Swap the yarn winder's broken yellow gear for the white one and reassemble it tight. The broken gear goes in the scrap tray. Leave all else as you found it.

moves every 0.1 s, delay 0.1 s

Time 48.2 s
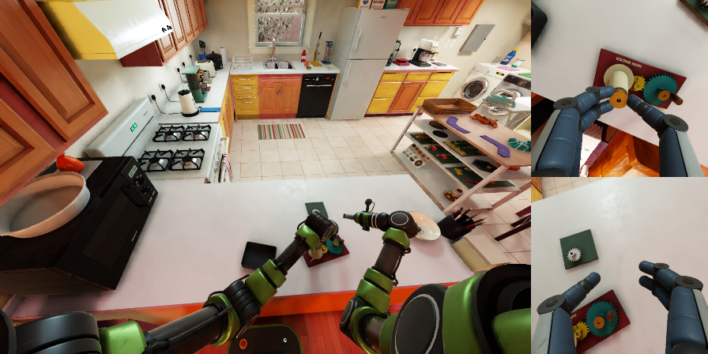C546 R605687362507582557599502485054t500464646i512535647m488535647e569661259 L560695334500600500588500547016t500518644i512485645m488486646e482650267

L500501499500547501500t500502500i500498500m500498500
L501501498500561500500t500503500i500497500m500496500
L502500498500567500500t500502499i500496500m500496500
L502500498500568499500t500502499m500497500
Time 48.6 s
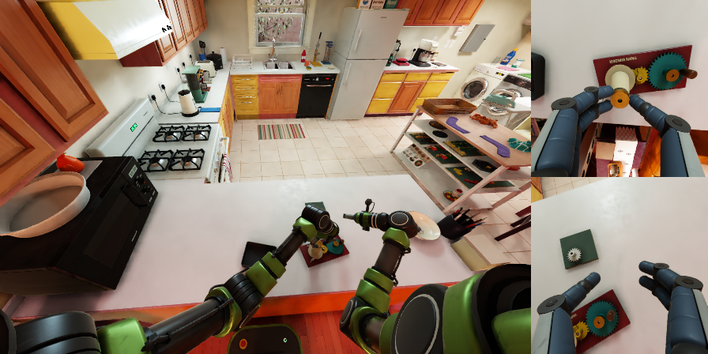C546 R605687362507582557599502485054t500464646i512535647m488535647e569661259 L560695334499600501599501486023t500522645i512482645m488482646e485646273

L502500499500569499500
L501500499499569500500t500501501i500498501m500496501
L501500498499568500500t500501501i500497501
L501500498499568500500t500501501i500497501m500496501
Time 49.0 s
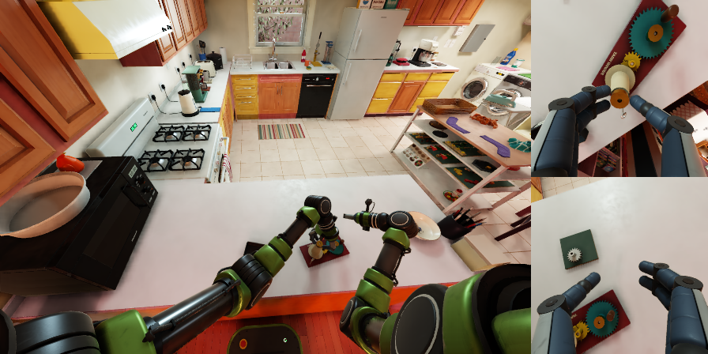C546 R605687362507582557599502485054t500464646i512535647m488535647e569661259 L560695334500600501557501418028t500524645i512479646m488479646e493635283

L501500497499564500500
L501499496499545500500
L500499496499523501500i500499500
Lt500501500
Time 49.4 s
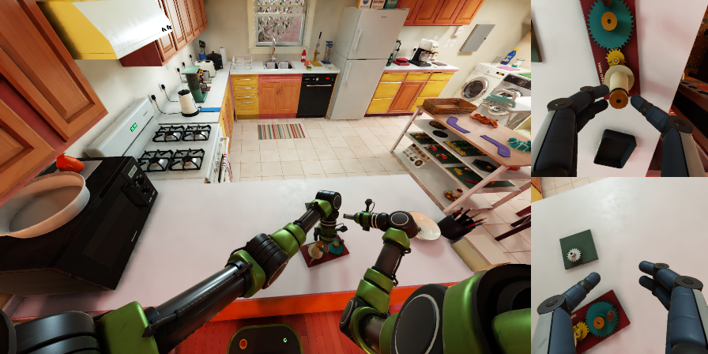C546 R605687362507582557599502485054t500464646i512535647m488535647e569661259 L560695334500600500501500400030t500524645i512477646m488477647e501622289

hold
L500500498501500500500
hold
hold
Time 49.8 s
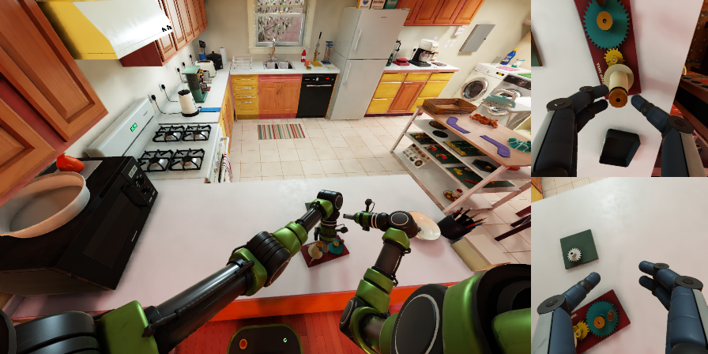C546 R605687362507582557599502485054t500464646i512535647m488535647e569661259 L560695334500600500500500400031t500525645i512477646m488477647e502622289

hold
L501500498500499500500t500497500i500504500m500505500
L500500498500497500500t500496500
L500500499500494500500i500505500m500505500
L500501499500488500500t500496500i500505500m500505500
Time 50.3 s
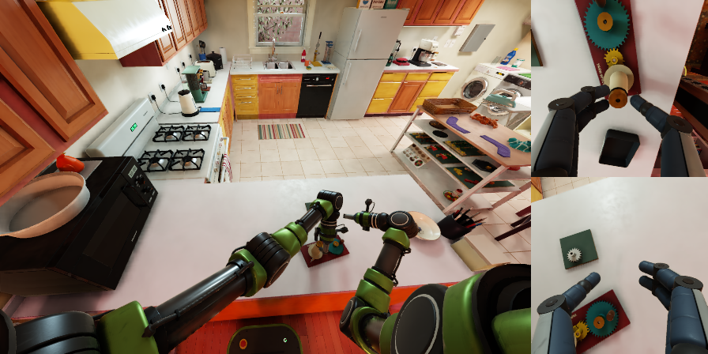C546 R605687362507582557599502485054t500464646i512535647m488535647e569661259 L560695334500600500502500400025t500522645i512480646m488480647e501623289

L501501499500471500500t500496500
L501501499500453500500t500496500
L501501498500440500500t500498499m500503498
L501500498500435500500t500493497i500506498m500507497
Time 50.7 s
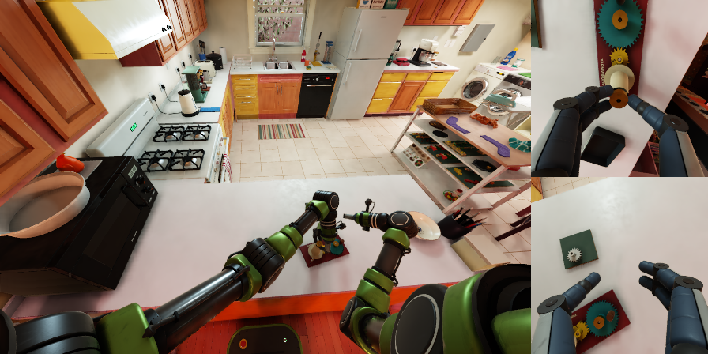C546 R605687362507582557599502485054t500464646i512535647m488535647e569661259 L560695334500600500539501408019t500519645i512484646m488483647e494633284

L501500498500434500500t500487494i500510496m500511496
L501500499500434499500t500485494i500511495m500512496
L501500499501434499500t500485494i500512496
L501500499501433500500i500511496
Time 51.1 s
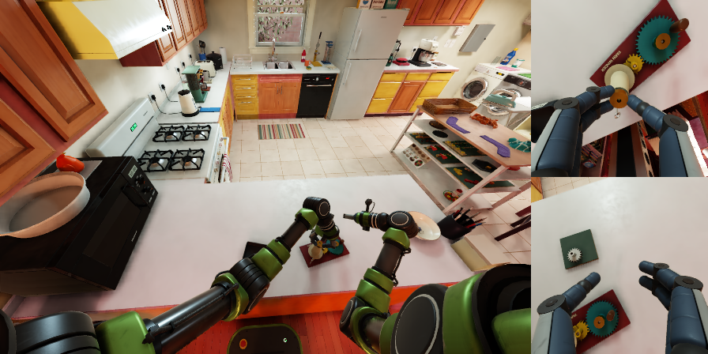C546 R605687362507582557599502485054t500464646i512535647m488535647e569661259 L560695334499600500593501464015t500518644i512485646m488486646e485645274

L501500499501433500500
L501500499500437499500
L501500499501456499500
hold
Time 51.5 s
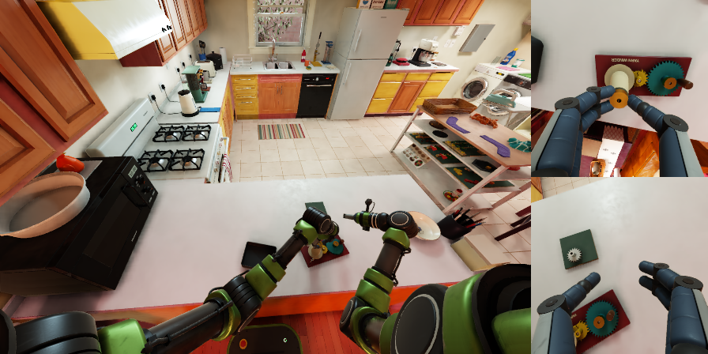C546 R605687362507582557599502485054t500464646i512535647m488535647e569661259 L560695334500600500592500540015t500518644i512485646m488486646e482650267

hold
hold
hold
L501500499500502500500t500489496i500508497m500508497
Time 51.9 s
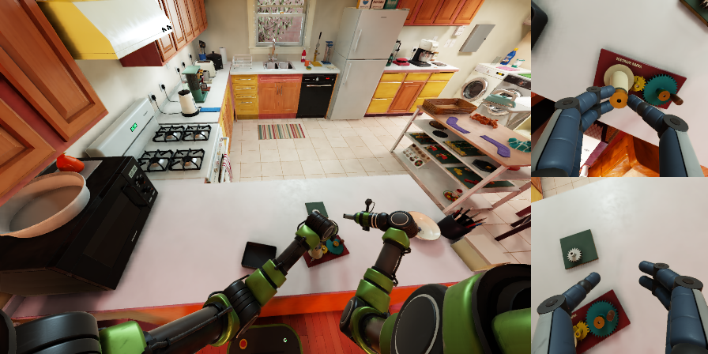C546 R605687362507582557599502485054t500464646i512535647m488535647e569661259 L560695334500600500587500550015t500518644i512485646m488486646e482650266

L501500499500507500500t500496499i500503499m500503499
L500500498500526501500t500501500i500499500m500499500
L500501498500546501500t500502500i500498500m500498500
L501501498500561501500t500503500i500497500m500496500
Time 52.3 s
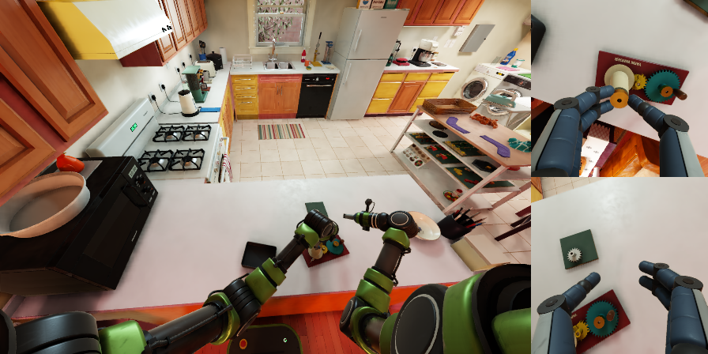C546 R605687362507582557599502485054t500464646i512535647m488535647e569661259 L560695334499600501597501526019t500521645i512484646m488485646e483649269

L502501498500567500500t500503500i500496500m500495500
L502500498499569499500
L502500499499569499500i500497500m500497500
L501499499499568500500i500496500m500496500
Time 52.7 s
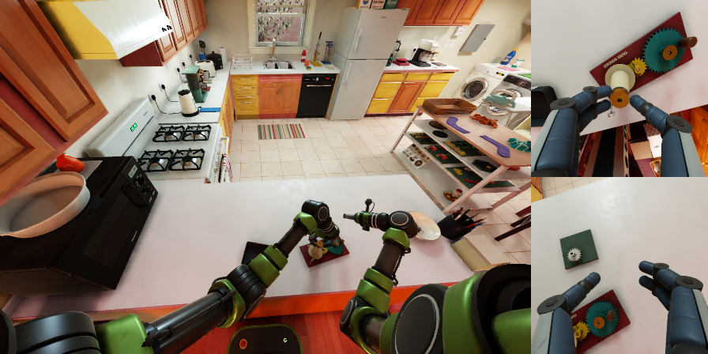C546 R605687362507582557599502485054t500464646i512535647m488535647e569661259 L560695334499600501585501447026t500523645i512480646m488480646e488641278

L501500498500568500500
L501500498500568500500t500501500
L501500497499564500500m500498501
L501499497499545500500i500499501
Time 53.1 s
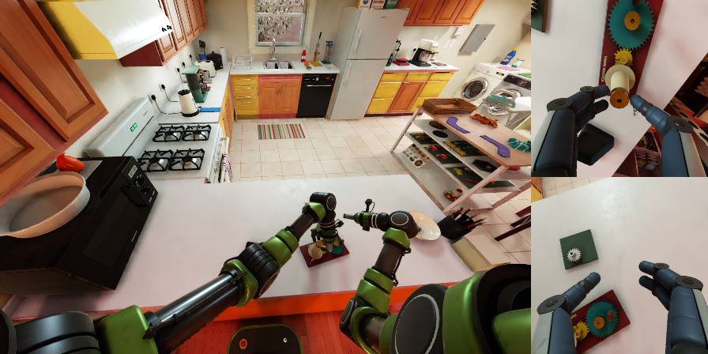C546 R605687362507582557599502485054t500464646i512535647m488535647e569661259 L560695334500600501520501402030t500524645i512477646m488477646e498627287

L500499497499523501500
hold
Lt500500501
L500500498500500500500
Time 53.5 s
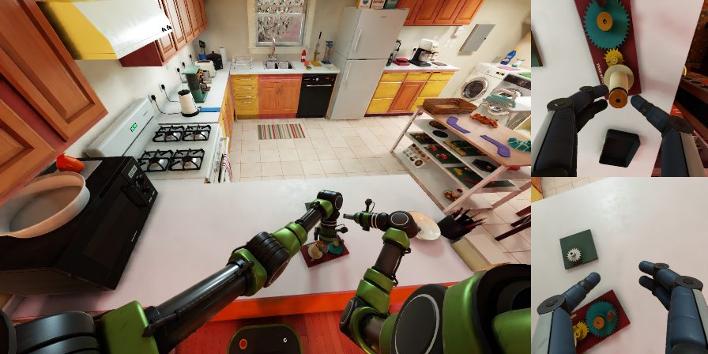C546 R605687362507582557599502485054t500464646i512535647m488535647e569661259 L560695334500600500500500400031t500525645i512476647m488476647e502622289

hold
hold
L501500498500499500500t500495500i500505500m500505500
L501500498500497500500t500494500i500506500m500506500
L500500498501494500500t500494500i500506500m500506500
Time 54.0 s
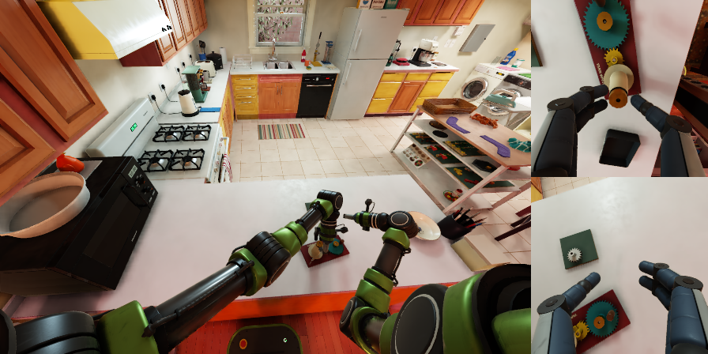C546 R605687362507582557599502485054t500464646i512535647m488535647e569661259 L560695334500600500500500400027t500522646i512478647m488478647e502622289

L500501498501488500500t500498499i500502499m500502499
L500501499501471500500t500493497i500505498m500505498
L501501499500453500500t500487495i500509497m500510497
L501501499500440500500t500483493i500513495m500514495
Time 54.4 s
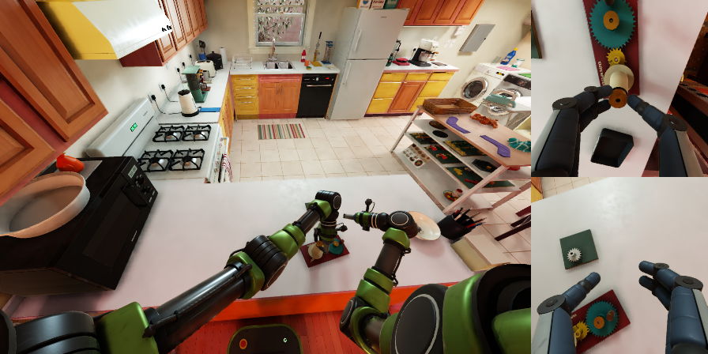C546 R605687362507582557599502485054t500464646i512535647m488535647e569661259 L560695334500600501522501402018t500518645i512483646m488482646e497629286

L501500499500435500500i500511496m500512496
L500500499500434499500i500511496m500510496
L500500499500433499500
L500500499500433499500
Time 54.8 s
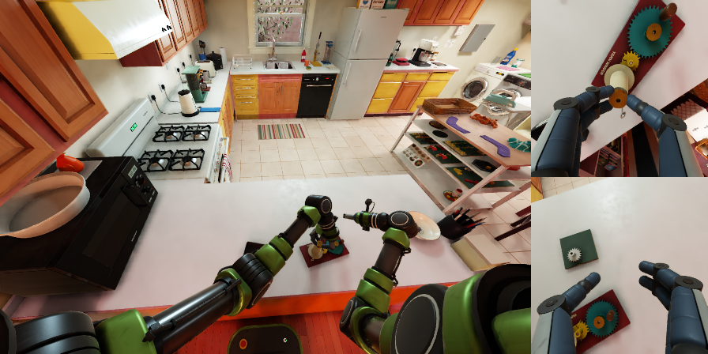C546 R605687362507582557599502485054t500464646i512535647m488535647e569661259 L560695334499600500584501445015t500517645i512485646m488485646e487642277

L500500499501433500500
L500501499501434500500
L500501499501437500500
L500500499501456499500
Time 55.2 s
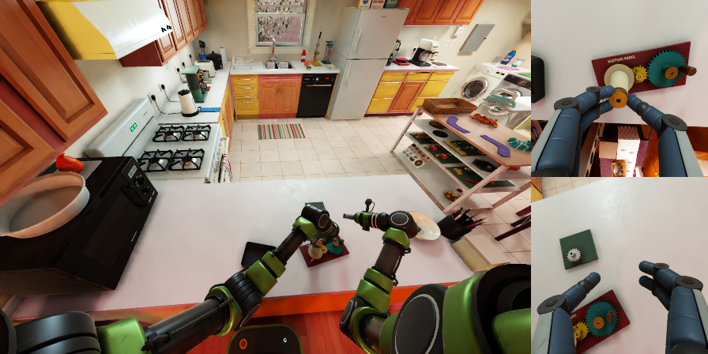C546 R605687362507582557599502485054t500464646i512535647m488535647e569661259 L560695334499600500597501522015t500517645i512485646m488485646e482649268

L500500498501477500500
hold
hold
hold
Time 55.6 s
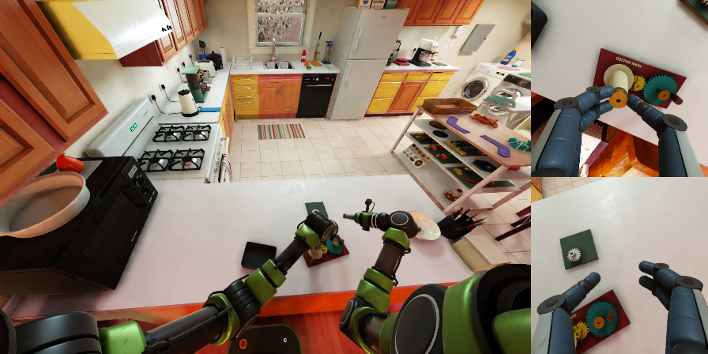C546 R605687362507582557599502485054t500464646i512535647m488535647e569661259 L560695334500600500587500550015t500517645i512485646m488485645e482650266

L501500498500500500500
hold
hold
hold
L500500498501503501500t500486495i500509497m500508498
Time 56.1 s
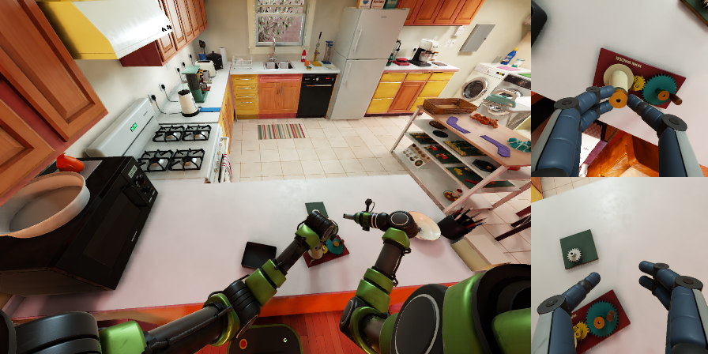C546 R605687362507582557599502485054t500464646i512535647m488535647e569661259 L560695334501600500586499550015t500517645i512485646m488485646e482650266

L500501498501508501500t500494498i500504499m500503499
L500501498501527501500t500501500i500499500m500499500
L500501498500547502500t500502500i500498500m500498500
L500501498500562501500t500502500i500497500m500497500
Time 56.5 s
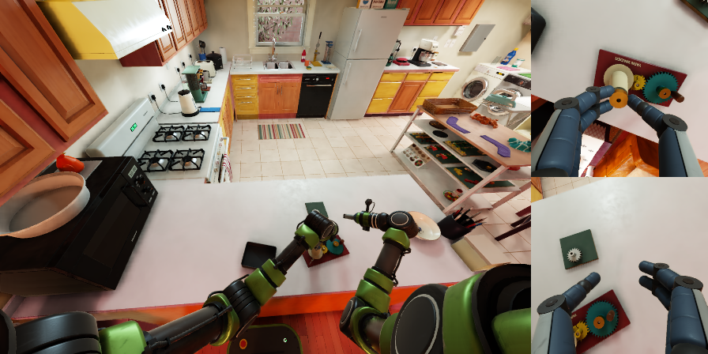C546 R605687362507582557599502485054t500464646i512535647m488535647e569661259 L560695334500600500594500534018t500519645i512484646m488484646e482649268

L501501498500568500500t500502500i500496500m500496500
L501501498500569500500t500503500i500495500m500495500
L502500498500568500500t500504500i500495501m500495501
L502499499499568500500t500503500
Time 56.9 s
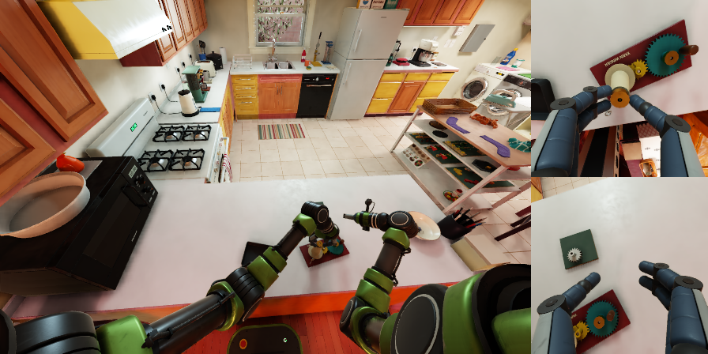C546 R605687362507582557599502485054t500464646i512535647m488535647e569661259 L560695334499600501590501456026t500523645i512480646m488480646e488642277

L502500499499568500500t500501500
L501500499499568500500
L500500497499564500500i500499500m500499500
L500499496499545500500
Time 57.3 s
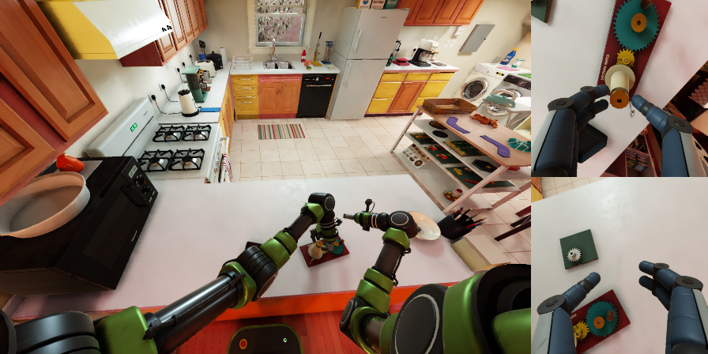C546 R605687362507582557599502485054t500464646i512535647m488535647e569661259 L560695334500600501529501404031t500525645i512477647m488477647e498627287

L500499496499523500500
hold
hold
hold
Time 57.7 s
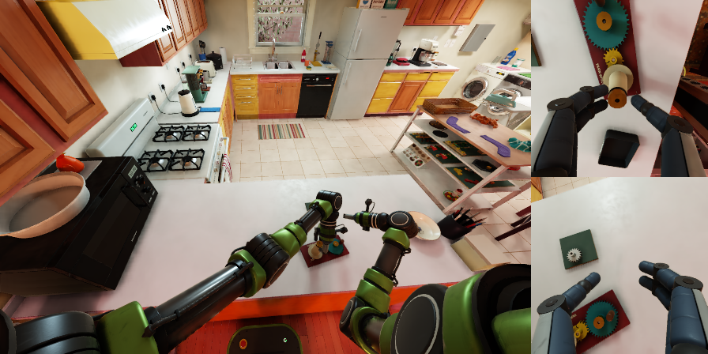C546 R605687362507582557599502485054t500464646i512535647m488535647e569661259 L559695333500600500500500400031t500525645i512477647m488477647e501622289

L501500499t500496500i500505500m500505500
L501500499501498501500t500495500i500506500
L501500499501494501500m500505500
L501500498500488500500t500495500i500505500m500505500
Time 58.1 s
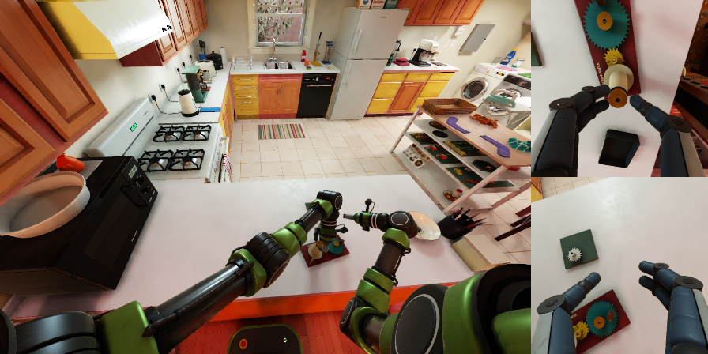C546 R605687362507582557599502485054t500464646i512535647m488535647e569661259 L560695334500600500501500400024t500521645i512481647m488480647e501622289

L501501499500471500500t500498499i500502499m500502499
L501501499500453500500t500494498i500506498m500506498
L500501499500440500500t500489495i500509496m500510496
L501500498500435499500t500486494i500510496m500510496
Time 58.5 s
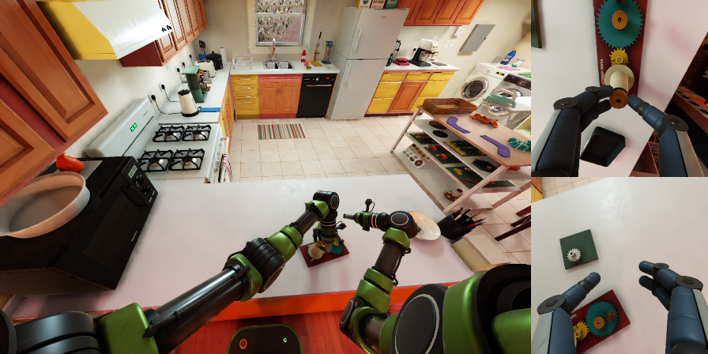C546 R605687362507582557599502485054t500464646i512535647m488535647e569661259 L560695334499600501539501408017t500518645i512484646m488484646e494632284

L501500498500434499500t500485494i500510496m500510496
L501500499500433500500m500509497
L500500499501433500500i500511497m500510497
L500500499501433500500
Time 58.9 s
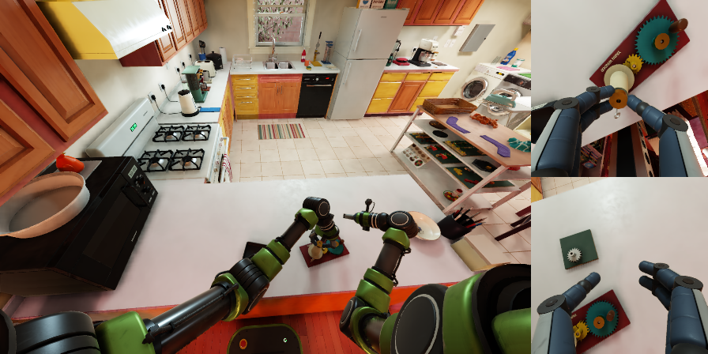C546 R605687362507582557599502485054t500464646i512535647m488535647e569661259 L560695334499600500593501464015t500517644i512485646m488485646e485644275

L500500498501434500500i500510496
L500500499501437499500
L501500499501456499500
hold
